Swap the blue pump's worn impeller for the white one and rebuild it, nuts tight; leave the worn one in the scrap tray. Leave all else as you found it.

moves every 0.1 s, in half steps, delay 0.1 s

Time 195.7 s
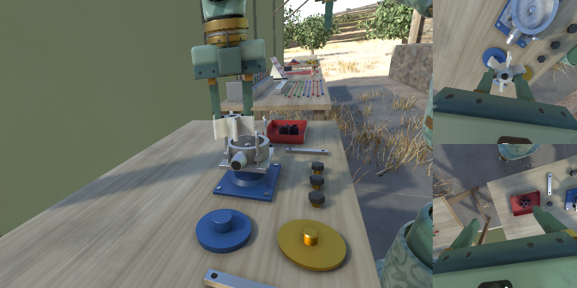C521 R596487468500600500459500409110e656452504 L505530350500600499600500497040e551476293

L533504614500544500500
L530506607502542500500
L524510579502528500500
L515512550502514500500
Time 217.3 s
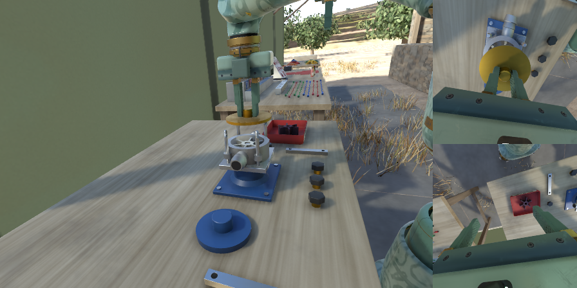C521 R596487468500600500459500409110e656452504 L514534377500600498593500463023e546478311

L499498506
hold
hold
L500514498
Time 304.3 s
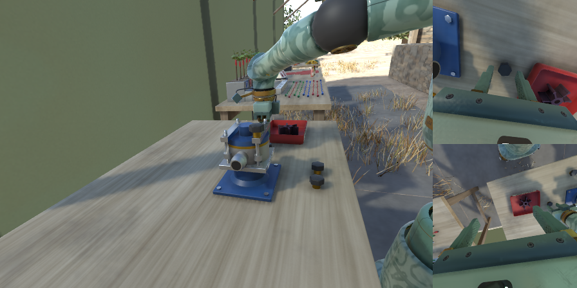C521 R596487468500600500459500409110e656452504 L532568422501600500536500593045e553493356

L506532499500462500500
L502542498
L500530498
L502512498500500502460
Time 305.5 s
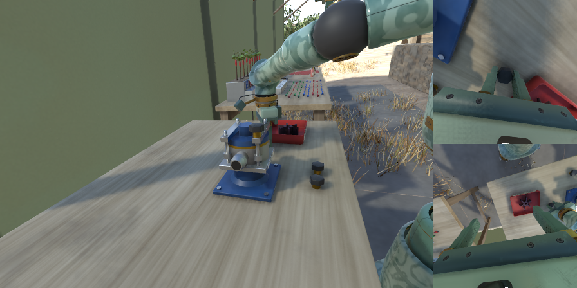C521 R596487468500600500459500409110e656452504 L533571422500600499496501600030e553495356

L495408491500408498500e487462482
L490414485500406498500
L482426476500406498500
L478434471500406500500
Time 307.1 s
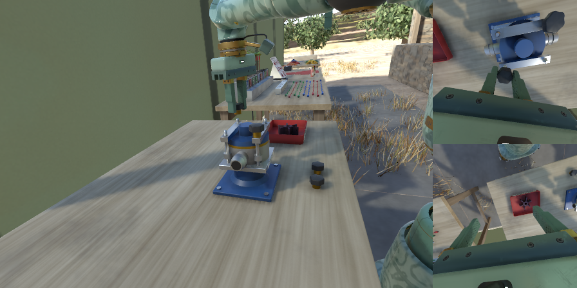C521 R596487468500600500459500409110e656452504 L509535393500600499429499430030e545481331

L498510502500498500500
L496524503
L498528502
L500522500500508502500
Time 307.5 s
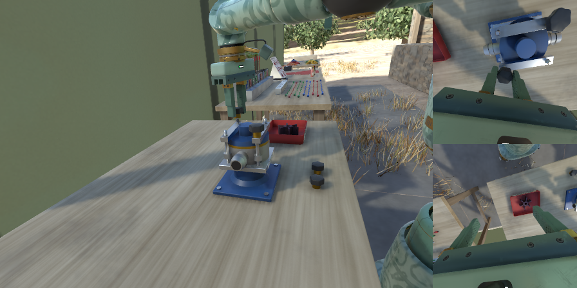C521 R596487468500600500459500409110e656452504 L509538393500600499429499429030e545482331

L502512498500548502500
L500504500502594500500
L502504500500614500500
L502502500500618500500
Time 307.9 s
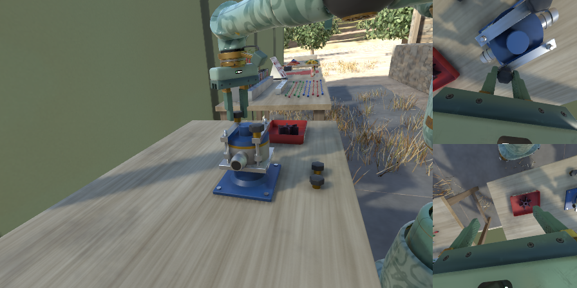C521 R597487468500600500459500409110e656452504 L509540393500600499405499469030e545483331

L502502500500618500500
L502502500500618500500
L502502500500618500500
L502502500500618500500
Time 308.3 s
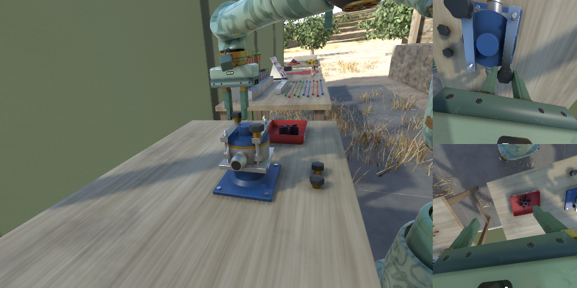C521 R597487468500600500459500409110e656452504 L509540393500600499416500555030e545480331

L502502500500620500500
L502502500500618500500
L502502498500618500500
L502502498500618500500
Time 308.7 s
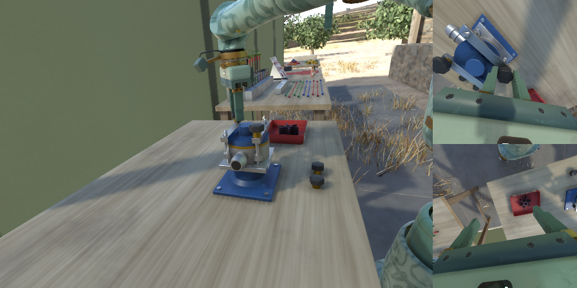C521 R597487468500600500459500409110e656452504 L509540393500600499491501600030e545477332

L502502498500618502500
L502502498500620502500
L502502498500618500500
L502502498500618500500
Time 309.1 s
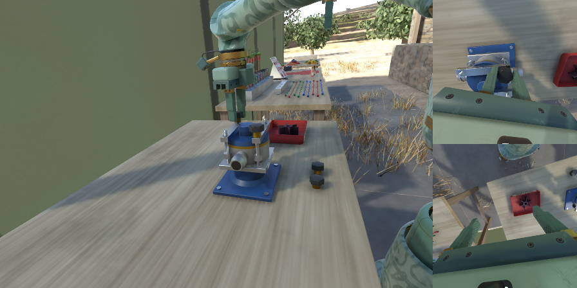C521 R596487468500600500459500409110e656452504 L509540393500600499572500569030e546475332

L502502498500618502500
L502502498500618500500
L502502498500620500500
L502500498500618502500
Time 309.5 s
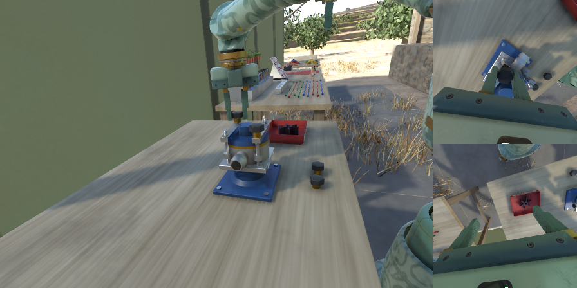C521 R597487468500600500459500409110e656452504 L509540393500600499599500487030e546474332

L502500498500618502500
L502500498500618502500
L502500498500618502500
L502500498500618502500
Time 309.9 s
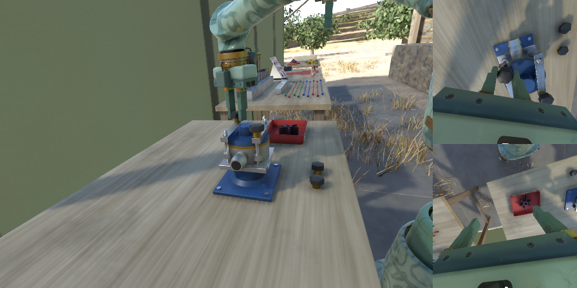C521 R596487468500600500459500409110e656452504 L509540393500600499552499414030e546472333

L502500498500618502500
L502500498500610502500
L502500498500568502500
L502500498500524500500
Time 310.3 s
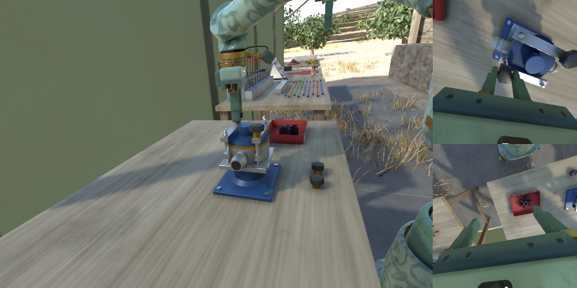C521 R596487468500600500459500409110e656452504 L509540393500600499473499404030e546471333

hold
hold
L502500498500450500512
L502500498500400500500
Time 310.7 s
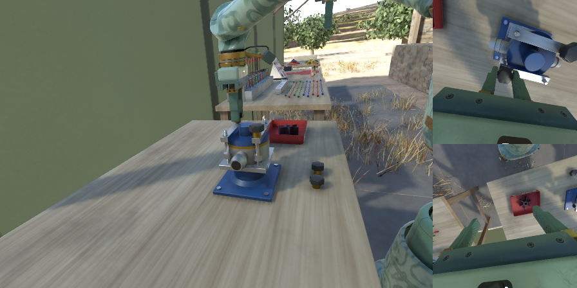C521 R596487468500600500459500409110e656452504 L509540393500600499473499404031e546471333

L502498498500384500500
L500498500502384500500
L500498502502382500500
L500498500500382500500
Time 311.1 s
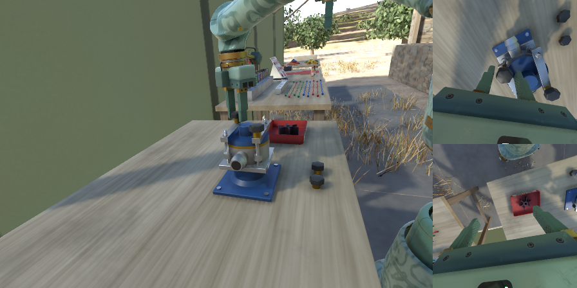C521 R596487468500600500459500409110e656452504 L509541393500600499557499418042e546472333

L502498500500384500500
L502498500500384500500
L500498500500384500500
L500498500500382500500
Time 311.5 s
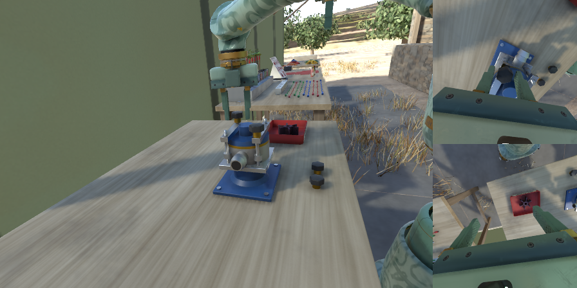C521 R596487468500600500459500409110e656452504 L509540393500600499600500493042e546473332

L502498500500382500500
L502500498500384500500
L502500500500384500500
L500498500500384500500
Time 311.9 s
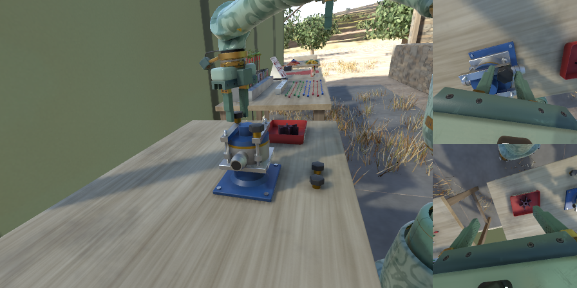C521 R596487468500600500459500409110e656452504 L509540393500600499568500574042e546474332

L500498500500382500500e498518498
L502498500500382500500
L502498498500382500500
L500498498500384500500
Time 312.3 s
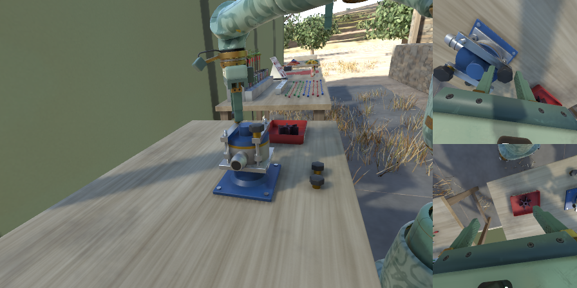C521 R596487468500600500459500409110e656452504 L509540393500600499484501599042e545477332

L500500500500384500500
L502498500500384500500
L502498500500384500500
L502498500500384500500
